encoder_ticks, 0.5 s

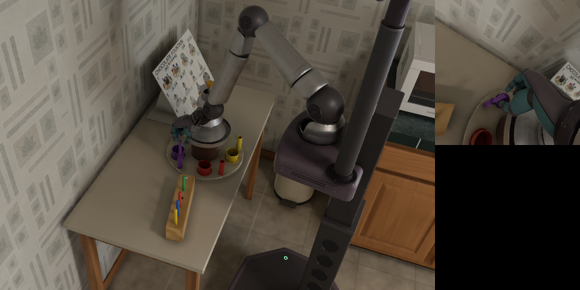R joints 19 66 17 104 10 -29 -27, 570 -10 158, 5 0 -100, 100 -1 5, 13, tips 15 27 125, 15 66 125, 6 44 74, -10 40 66, -22 39 59. Torso joints 894. Base. Camera -116 1192 1398, 30 -68 -67, -89 -46 7
2262,2799,2242,3237,2157,1719,1743,13,15,27,125,15,66,125,6,44,74,-10,40,66,-22,39,59,894,0,0,2048

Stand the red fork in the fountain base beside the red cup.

2146,2690,2239,3349,2263,1703,1742,18,15,24,125,15,69,125,6,44,74,-10,40,65,-21,39,59,894,0,0,2048
